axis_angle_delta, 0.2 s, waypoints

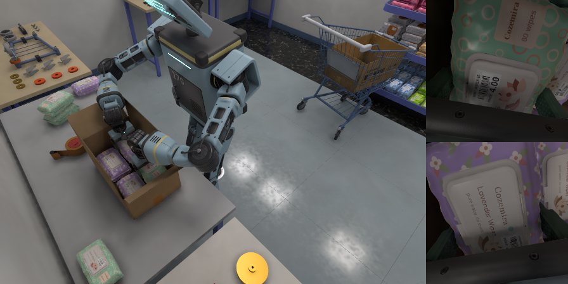R 406 -99 120, -6 1 -100, 100 3 -6, 97. L 399 112 118, -7 -1 -100, 100 2 -7, 94. Base. Camera 643 878 1098, -43 -53 -73, -77 64 -1

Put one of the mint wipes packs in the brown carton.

right position: 0.0 0.0 0.1; gripper: 9.3
left position: 0.0 0.0 0.2; gripper: 9.0
base: 0.0 0.0 0.0
